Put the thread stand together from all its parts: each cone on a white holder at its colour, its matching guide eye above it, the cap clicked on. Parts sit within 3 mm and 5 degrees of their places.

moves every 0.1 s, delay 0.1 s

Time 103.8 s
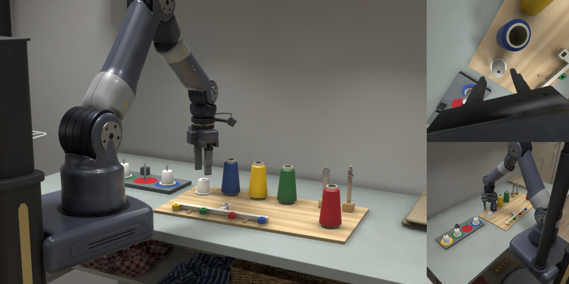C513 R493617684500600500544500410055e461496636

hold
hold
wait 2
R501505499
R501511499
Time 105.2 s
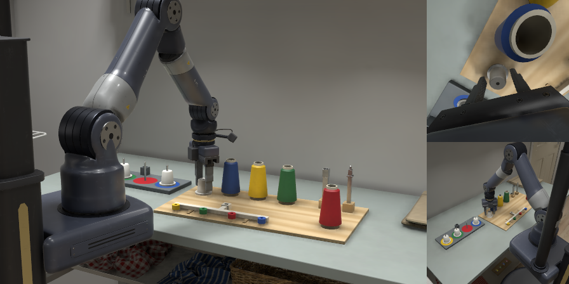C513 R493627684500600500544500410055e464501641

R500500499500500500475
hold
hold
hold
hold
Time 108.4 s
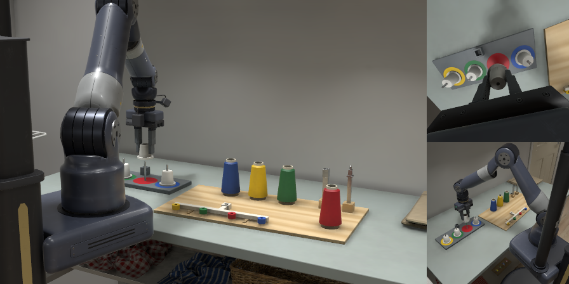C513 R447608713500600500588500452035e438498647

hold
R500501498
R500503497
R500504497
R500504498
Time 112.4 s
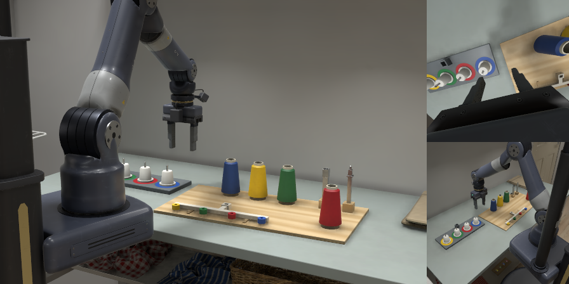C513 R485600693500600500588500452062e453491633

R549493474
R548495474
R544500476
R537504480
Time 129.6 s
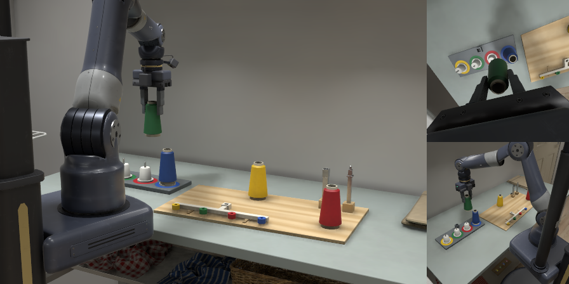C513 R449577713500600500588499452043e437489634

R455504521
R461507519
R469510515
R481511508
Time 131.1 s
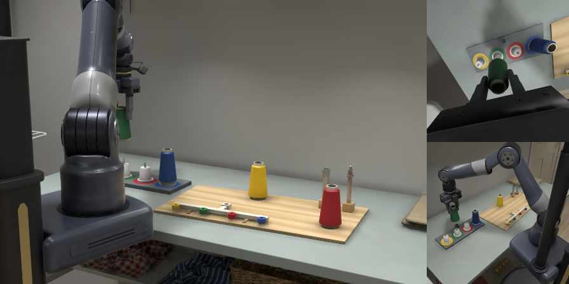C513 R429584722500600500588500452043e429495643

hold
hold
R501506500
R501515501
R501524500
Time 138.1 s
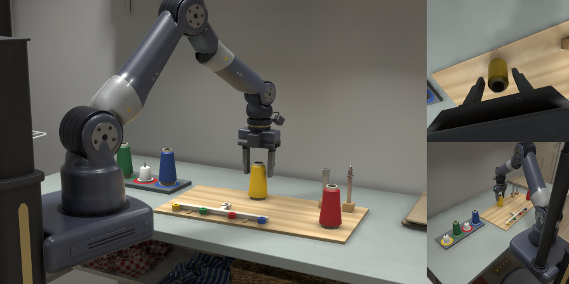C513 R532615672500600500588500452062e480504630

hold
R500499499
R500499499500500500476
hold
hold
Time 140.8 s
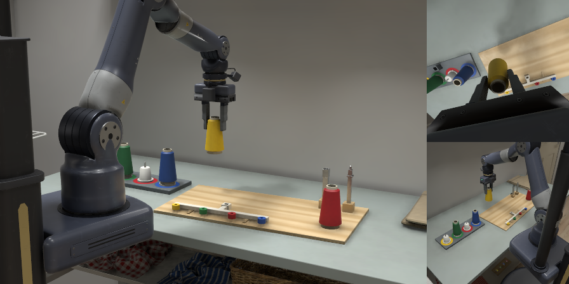C513 R493584691501600500588499452043e453488627

R453492523
R453492523
R453493523
R453493523
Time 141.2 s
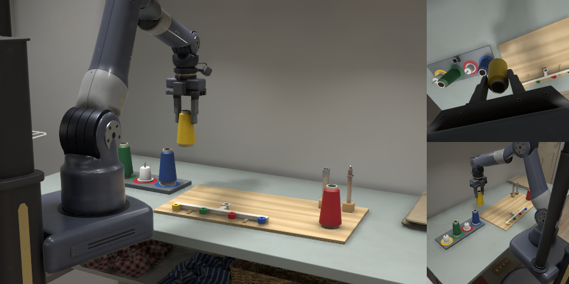C513 R475581701501600500588499452043e445488630

R453493523
R453492523
R453492523
R453493522
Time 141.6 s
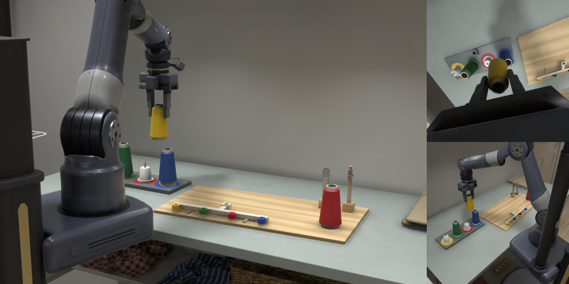C513 R454578711501600500588499452043e438489635

R453493523
R454493522
R454494523
R453498523
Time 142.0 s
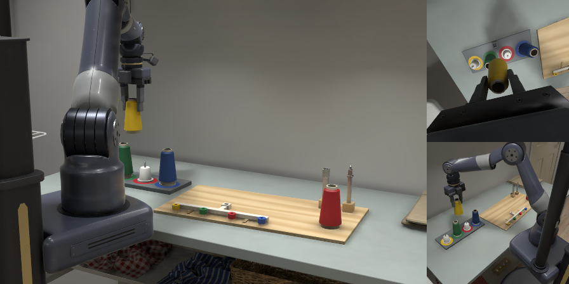C513 R433576722500600500588499452043e430494642

R454502522
R462509518
R472515514
R484516507
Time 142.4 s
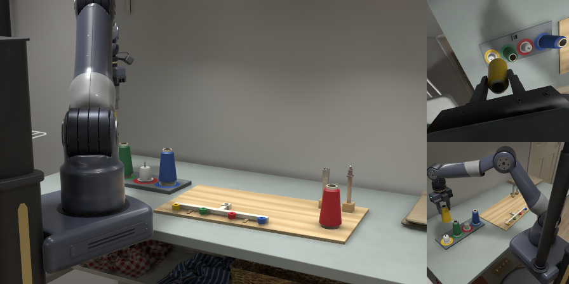C513 R413580732500600500588500452043e422501650

R494512502
R499506499
hold
hold
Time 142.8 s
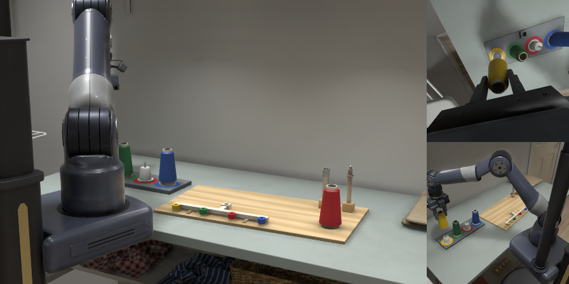C513 R411583732500600500588500452043e422502651

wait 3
R501498499
hold
R501499499
hold
hold
R501506499
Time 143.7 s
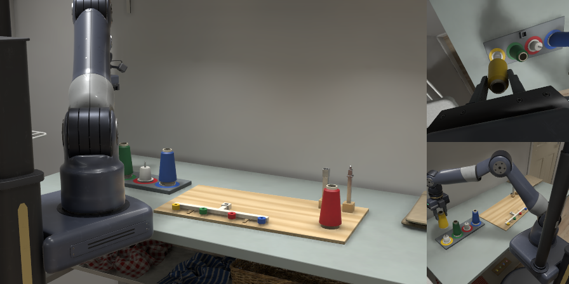C513 R412583732500600500588500452043e422502651

R501515500
R500525501
R500530501
R500532500
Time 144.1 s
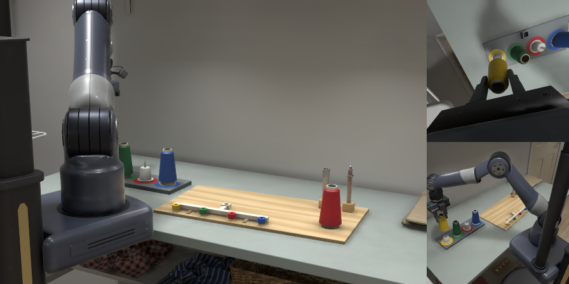C513 R412592733500600500588500452043e421505654

R501530499
R501526498
R501523499
R500519499
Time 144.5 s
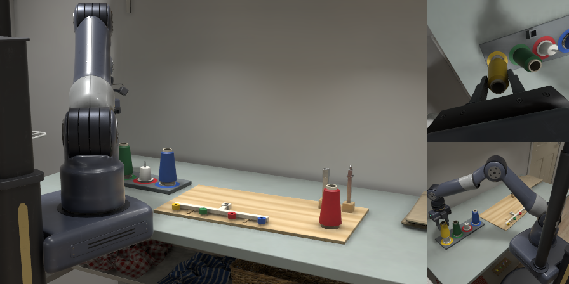C513 R412604733500600500588500452043e421509658

R500516499
R500512499
R500508499
R500504499
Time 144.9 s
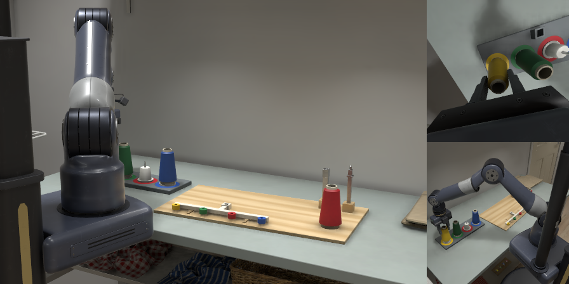C513 R412612733500600500588500452043e421512660

hold
hold
R500498499500500500519
hold
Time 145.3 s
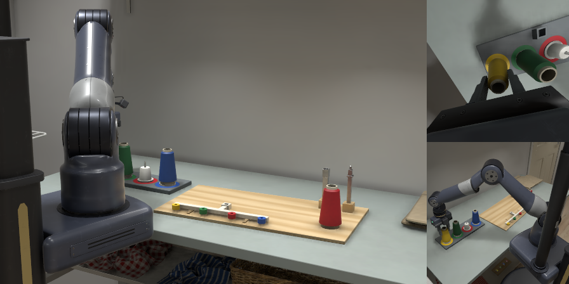C513 R412612733500600500588500452047e421512660

hold
hold
hold
hold
R501490499
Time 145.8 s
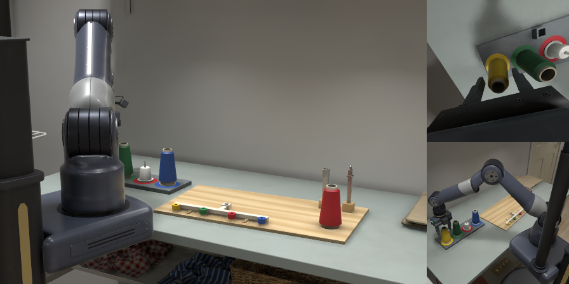C513 R412612733500600500588500452062e421512660

R501480498
R502470497
R506466494
R520470485
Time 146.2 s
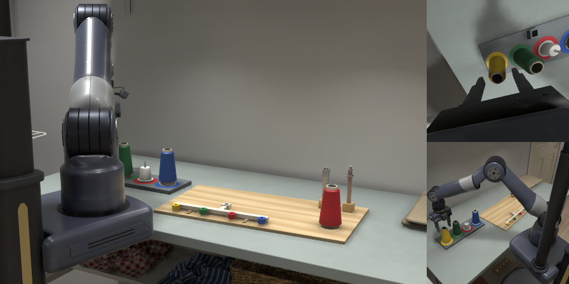C513 R413601732500600500588500452062e422507655

R533479475
R541487469
R543493467
R544497467
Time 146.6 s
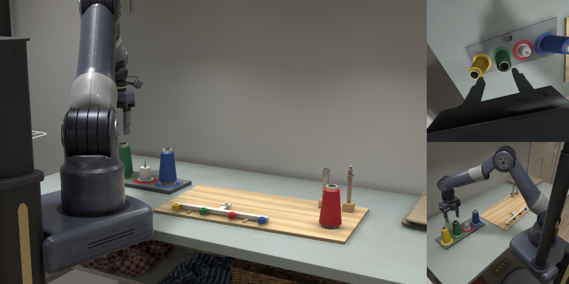C513 R429594720500600500588500452062e430496645

R544499467
R544500467
R544500467
R543500467
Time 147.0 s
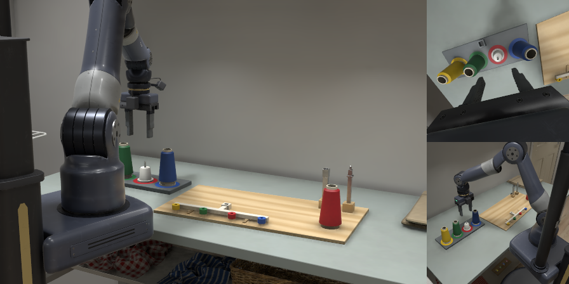C513 R451595704500600500588500452062e438490636

R543500467
R544500467
R544500466
R544500467
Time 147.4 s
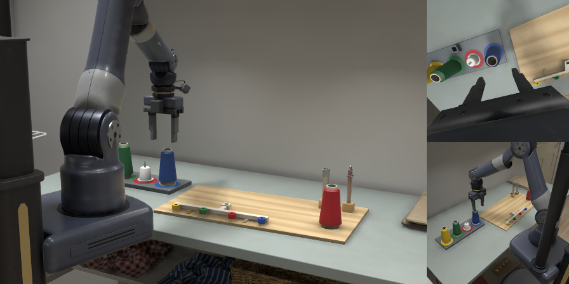C513 R468595692500600500588500452062e444486628

R544499467
R543500467
R544500467
R544500467
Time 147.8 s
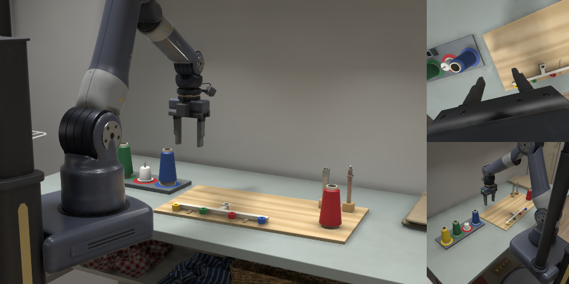C513 R487595678500600500588500452062e451485621

R544500467
R544500467
R544500467
R543500467
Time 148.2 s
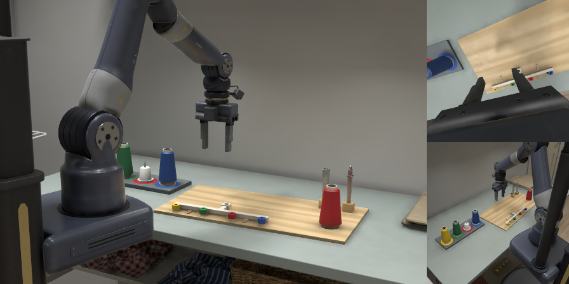C513 R507595663500600500588500452062e459485616

R543500468
R544500468
R544500468
R544500467
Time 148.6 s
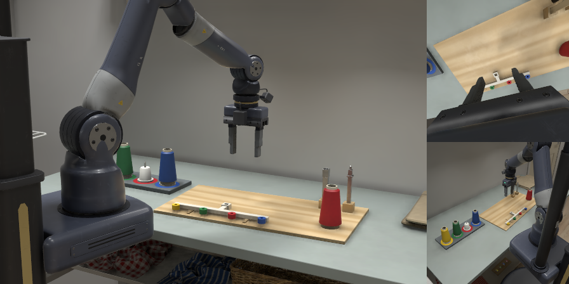C513 R526595649500600500588500452062e468488612

R543500468
R544500467
R543500467
R543501467
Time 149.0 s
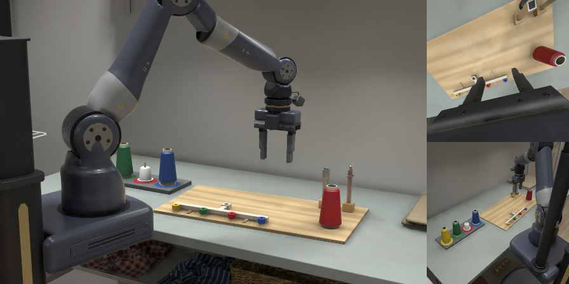C513 R548596633500600500588500452062e478492608

R544501468
R543502468
R542504468
R537507472
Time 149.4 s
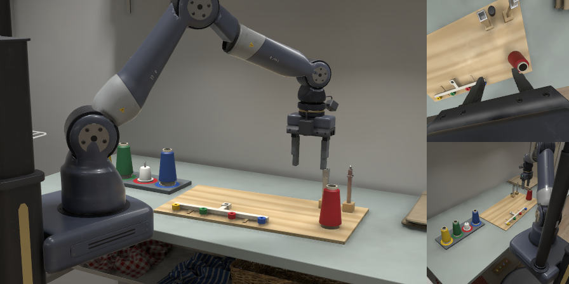C513 R564597621500600500588500452062e491501603

R530510478
R519511486
R509510493
R503505498
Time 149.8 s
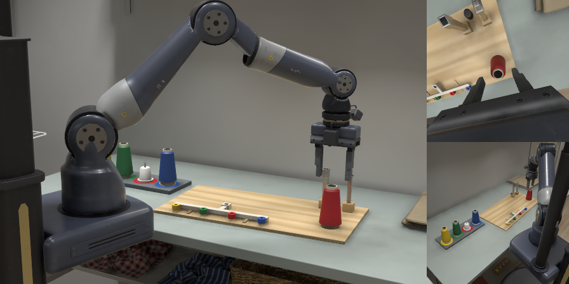C513 R574602614500600500588500452062e498507601

R500501499
hold
R499499500501500500500
hold
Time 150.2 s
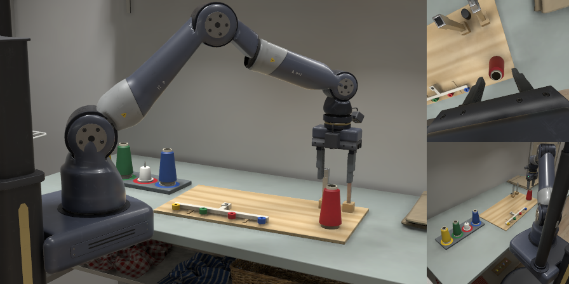C513 R574602614500600500588500452062e498508601

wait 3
R498500500
hold
R498499500
hold
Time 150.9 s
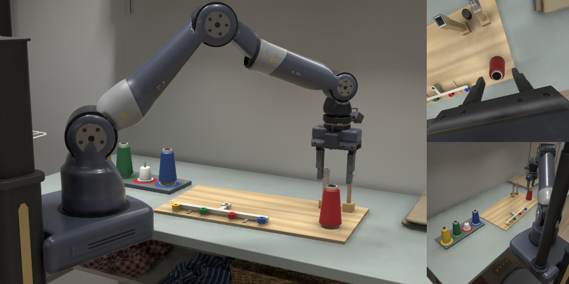C513 R574602614500600500588500452062e498507601

R499499500
hold
R499502500
R498506499
R497512499
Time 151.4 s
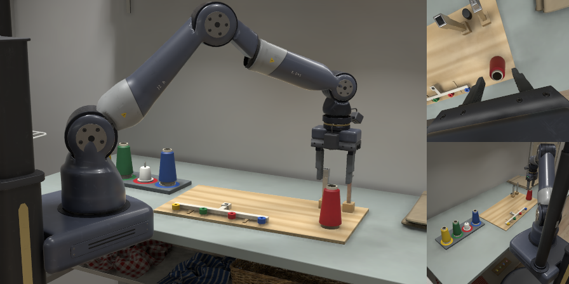C513 R573604615500600500588500452062e498508601

R497517499
R497519499
R498519500
R499515500
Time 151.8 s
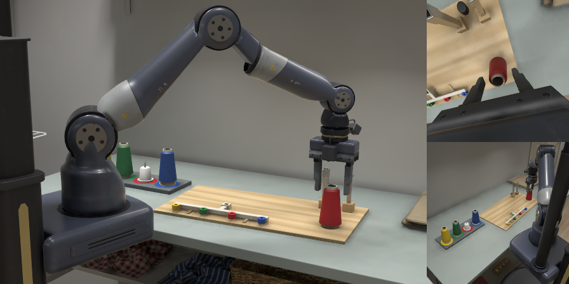C513 R572612614500600500588500452062e500510601

R500511500
R499507499
hold
hold
